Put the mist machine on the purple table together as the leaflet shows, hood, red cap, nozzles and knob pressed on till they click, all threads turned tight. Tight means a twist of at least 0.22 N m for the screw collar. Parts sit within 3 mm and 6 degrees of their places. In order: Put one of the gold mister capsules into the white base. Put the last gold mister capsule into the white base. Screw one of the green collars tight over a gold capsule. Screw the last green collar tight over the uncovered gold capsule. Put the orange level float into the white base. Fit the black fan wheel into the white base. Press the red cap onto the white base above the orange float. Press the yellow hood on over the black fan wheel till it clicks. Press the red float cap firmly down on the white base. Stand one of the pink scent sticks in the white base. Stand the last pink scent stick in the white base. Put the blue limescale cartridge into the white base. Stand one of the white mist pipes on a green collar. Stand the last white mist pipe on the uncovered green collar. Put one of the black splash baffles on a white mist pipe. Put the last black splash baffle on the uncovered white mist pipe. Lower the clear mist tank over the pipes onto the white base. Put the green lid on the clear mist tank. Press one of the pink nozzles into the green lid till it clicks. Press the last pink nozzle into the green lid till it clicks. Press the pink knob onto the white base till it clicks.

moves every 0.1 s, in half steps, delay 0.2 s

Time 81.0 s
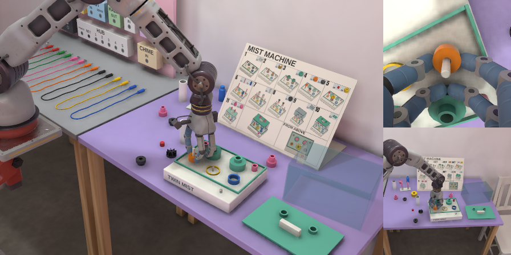C532 R517704540500600498454502589024t519480647i518520647m482508643r482492643e447579553

R502502502m500501500
Ri500501500m500501500r500499500
Rt500499500m500502500r500498500
Ri500501499m500502500
Rt500495500i500505500m500507501r500493501
Rt500497500i500503500m500513503r500488503
R500480502i500502500m500514503r500486503
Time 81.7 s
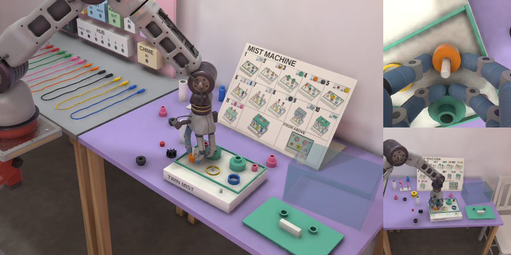C532 R517704540500600498454502589029t519478647i518523647m482509642r482490643e447579553

R498446502t500497500i500503500m500513503r500482503
R488426507500512500500t500494500i500506500m500511502
R475432518500530500500t500495500i500505500m500507501r500493501
R467456522500554500500m500504500
R469478520500574500500m500502500
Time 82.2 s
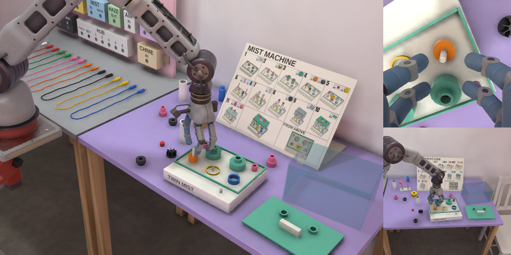C532 R516694541500600498459502591042t519471647i518529647m482527646r482471646e443575554

R475498516500588502500
R477504516500592502500
R477506516500592500500
R477506516500592500500
R479510513498592500500
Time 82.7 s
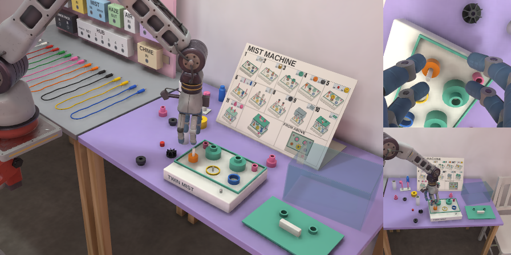C532 R509690546499600499526502597045t519469647i518530647m482530646r482470646e436569557

R479512513498592500500
R477510514500592498500
R477510516500594498500
R477510516500594500500
R479512515500592500500
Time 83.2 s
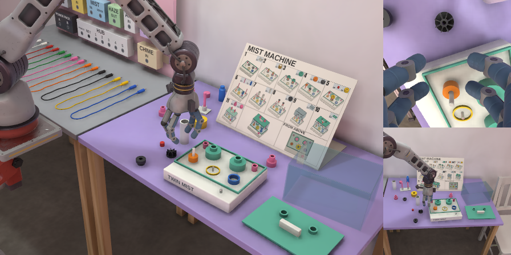C532 R503692550499600499588501548045t519469647i518530647m482530646r482470646e434567559

R479512513500592498500
R479514513500592500500
R479516513500594500500
R481518513498594500500
R481520511498590498500
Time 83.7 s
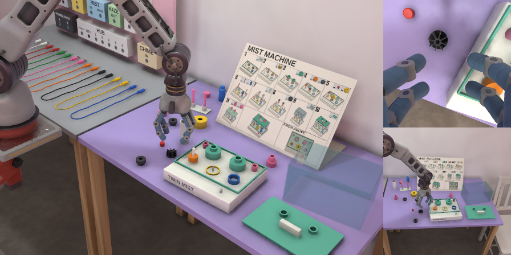C532 R497696553499600501595501469045t519469647i518530647m482530646r482470646e433565560

R483526511500586498500
R485538509500564498500
R487554509500532500500
R490546507
R496524502
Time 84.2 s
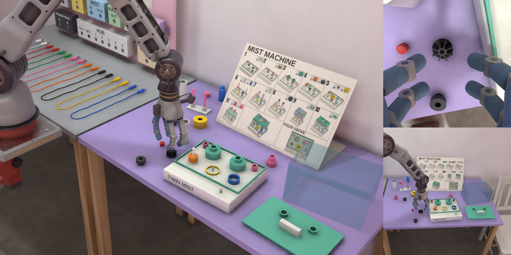C532 R493703556500600500554500416045t519469647i518530647m482530646r482470646e434566561

hold
R500500500
hold
R498504500
R496518500500494500500
R494532498500490500500t500503499i500497499m500498500r500502500
R496536500500492500500t500507499i500494499m500495500r500505500
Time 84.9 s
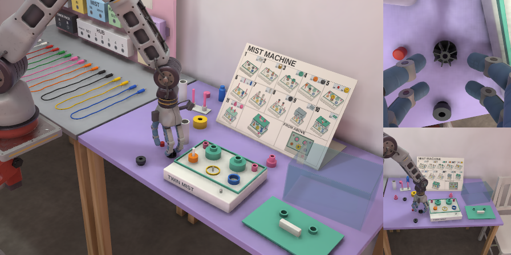C532 R492708557500600500554500416045t519469647i518530647m482530646r482470646e437569561

R496530500t500510500i500490500m500491500r500509500
R498516500t500511500i500489500m500489500r500511500
Rt500511500i500489500m500488500r500512500
Rt500505500i500489500m500489500r500512500
Rt500502499i500495498m500498499r500502499
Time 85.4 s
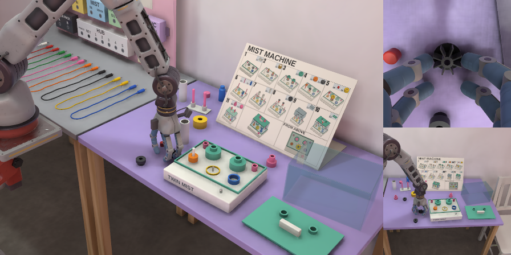C532 R491715557500600500558500418027t519479647i518522647m482522647r482477647e441572561

Rt500506496i500489495m500495496r500505496
R500502500t500512494i500485492m500490494r500509494
Rt500512495
R502484500t500513496i500484494m500492497r500508497
R504458500m500496499r500504499
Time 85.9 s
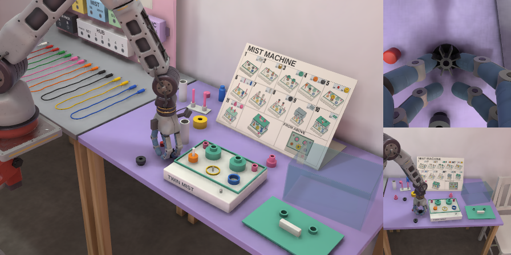C532 R491715557500600500558500418019t519482646i518517646m482511643r482489643e441572561

R512436495498490500500t500512496
R526426492500478500500
R537434490500456500500
R541450487500434500500
R545470485500420500500
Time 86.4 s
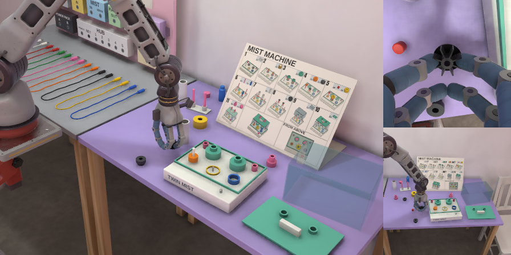C532 R494704556500600500563500422018t519484646i518518646m482506642r482493642e435567561

R547480483500416500500
R551486483500414500500
R551488485500414500500
R551490483500414500500
R551490483500414500500
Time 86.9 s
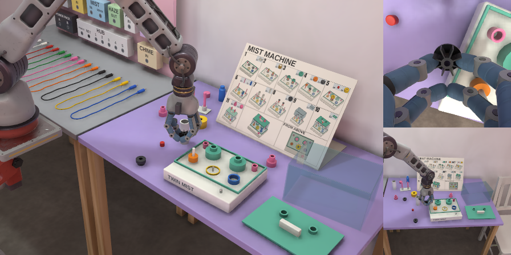C532 R505695552500600500597500478018t519484646i518518646m482506642r482493642e436568560

R551490479500414500500
R551492477500414500500
R546492473500414500500
R544490471500414500500
R542490467500414500500
